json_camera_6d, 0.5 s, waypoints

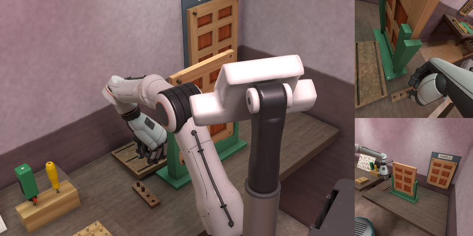R -110 135 1536, -22 75 62, 96 29 -2, 14, tips 21 49 177, 34 84 178, 9 84 178, -14 57 94, -30 56 84. Base. Camera 1133, -5 -83 -55
{"arm": {"position": [-0.110, 0.135, 1.536], "rotation": [0.195, -0.593, 0.782, 0.956, 0.293, -0.016], "gripper": 0.014, "thumb": [0.021, 0.049, 0.177], "index": [0.034, 0.084, 0.178], "middle": [0.009, 0.084, 0.178], "ring": [-0.014, 0.057, 0.094], "little": [-0.030, 0.056, 0.084]}, "base": [0.000, 0.000, 0.000]}

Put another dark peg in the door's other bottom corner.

{"arm": {"position": [-0.138, 0.226, 1.595], "rotation": [0.083, -0.555, 0.828, 0.995, 0.002, -0.098], "gripper": 0.013, "thumb": [0.022, 0.049, 0.177], "index": [0.034, 0.084, 0.178], "middle": [0.009, 0.085, 0.179], "ring": [-0.014, 0.057, 0.094], "little": [-0.030, 0.056, 0.085]}, "base": [0.000, 0.000, 0.000]}
